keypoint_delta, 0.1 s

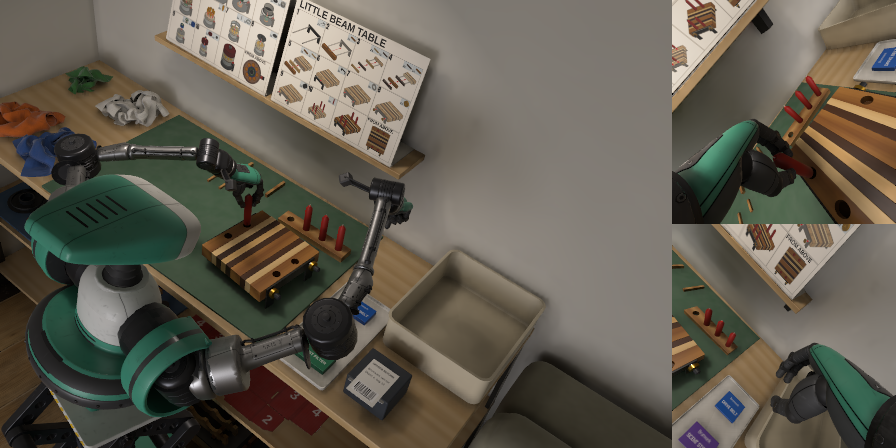R 262 1092 1205, 0 100 0, 42 0 91, 26, tips 15 26 125, 24 68 126, 7 67 125, -10 40 66, -21 39 60. L -72 1239 1417, 3 100 7, -87 6 -49, 13, tips 15 -31 124, 23 -60 125, 6 -59 126, -10 -43 55, -22 -42 50. Base. Camera 2232, 9 67 74, 99 -14 0

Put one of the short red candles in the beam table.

R500500500498500496502500504t500500500i500500500m500501500r500500499l500500500 L500497500512500503489502490t501488497i499508498m500506498r500500500l501501500 B500500500
